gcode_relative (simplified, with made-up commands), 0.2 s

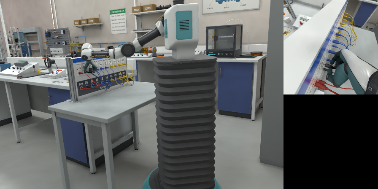R 626 -424 984, 45 -12 -88, -64 -73 -23, 4, tips 18 33 106, 18 62 108, 6 42 73, -10 40 65, -21 40 56. Base. Camera 337 1447 1256, -6 -97 -25, -100 8 -6

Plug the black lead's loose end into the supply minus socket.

G91 G1 X-0.5 Y0.3 Z0.5 A0.0 B0.0 C0.0 S7.0
M100 (thumb) 0.2 -1.0 -0.2
M100 (index) -1.0 1.2 -0.6
M100 (middle) 0.0 0.4 0.9
M100 (little) -0.5 0.0 1.4
